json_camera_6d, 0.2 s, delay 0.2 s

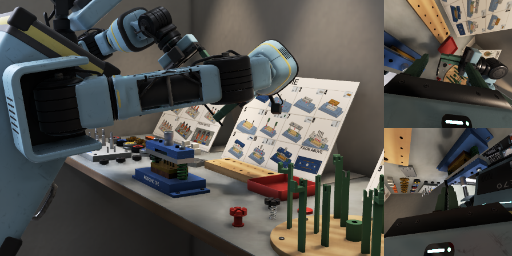R 71 -31 1532, -71 62 34, -29 17 -94, 4. L 26 -123 1570, 61 79 -9, 72 -60 -35, 90. Base. Camera 384, 0 -99 -15
{"right": {"position": [0.071, -0.031, 1.532], "rotation": [0.640, 0.766, -0.060, -0.294, 0.173, -0.940], "gripper": 0.004}, "left": {"position": [0.026, -0.123, 1.570], "rotation": [0.326, -0.147, 0.934, 0.725, -0.595, -0.347], "gripper": 0.090}, "base": [0.000, 0.000, 0.000]}

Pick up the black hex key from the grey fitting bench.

{"right": {"position": [0.064, -0.027, 1.542], "rotation": [0.611, 0.785, -0.104, -0.336, 0.138, -0.932], "gripper": 0.000}, "left": {"position": [0.026, -0.122, 1.570], "rotation": [0.327, -0.147, 0.934, 0.725, -0.595, -0.347], "gripper": 0.090}, "base": [0.000, 0.000, 0.000]}
